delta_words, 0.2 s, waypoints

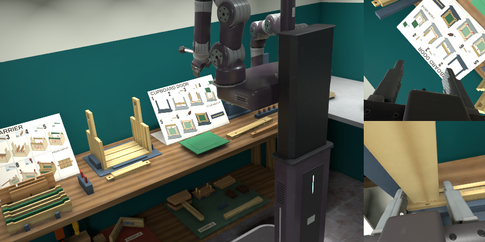R 255 697 2040, -46 54 70, 84 0 54, 62. L 49 418 1634, -2 61 79, -59 63 -50, 66. Base. Camera 832, -4 38 92, 100 9 0

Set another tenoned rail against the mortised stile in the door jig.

R right 5 up 3 near 8 L left 15 down 12 near 9 tipnear 3 ccw 4 tipright 2 close 12 B500500500
